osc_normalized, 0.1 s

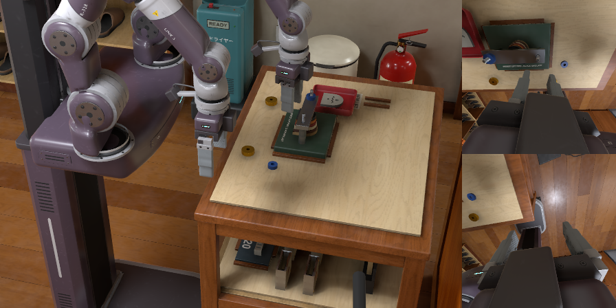R 299 -175 194, -1 0 -100, 0 -100 0, 94. L 407 139 146, 0 0 -100, -23 -97 0, 38. Base. Camera 659 -1408 1162, -20 77 -60, 97 25 -1

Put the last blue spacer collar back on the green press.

[-0.002, 0.000, 0.001, 0.000, 0.000, 0.000, -1.00, -0.040, -0.135, -0.074, 0.007, 0.010, -0.056, 0.20, 0.000, 0.000, 0.000]
